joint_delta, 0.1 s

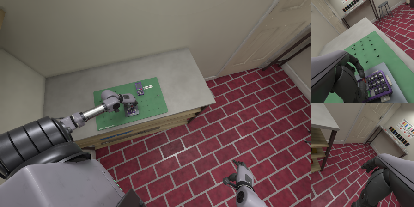R joints -9 36 105 -151 56 -170, 428 -319 131, 0 0 -100, 100 0 0, 96, tips 15 -12 123, 26 105 124, 5 106 125, -16 106 122, -40 102 103. L joints -28 35 103 48 -39 -21, 316 397 36, -2 -5 -100, -94 35 0, 1, tips 15 -34 108, 22 -56 110, 5 -44 64, -12 -42 58, -28 -39 52. Torso joints 621. Base. Head 45 68. Camera 201 40 889, 27 27 -92, 70 -71 0

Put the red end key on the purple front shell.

Rt500500500i500500500m500500500r500500500 L502498497500500497499t501497498i500503498m500500500r500500500l500500500 B500500500
